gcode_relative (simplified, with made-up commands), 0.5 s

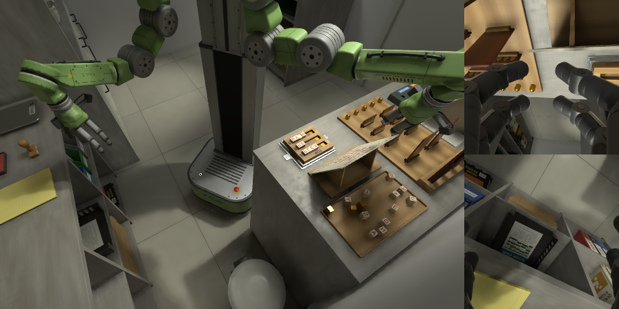R 503 -251 120, 0 0 -100, 0 100 0, 126, tips 18 -74 147, 18 74 147, -18 74 147, -18 -74 147. L 98 654 206, -33 -10 -94, 71 -68 -17, 23, tips 18 20 146, 18 -20 147, -18 -19 146, -18 20 147. Base. Camera 750 458 736, -52 -30 -80, -45 89 -4

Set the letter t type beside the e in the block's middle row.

T1 G91 G1 X0.2 Y0.4 Z0.0
T2 G91 G1 X97.0 Y17.2 Z-55.6 A0.0 B2.6 C32.0 S23.2
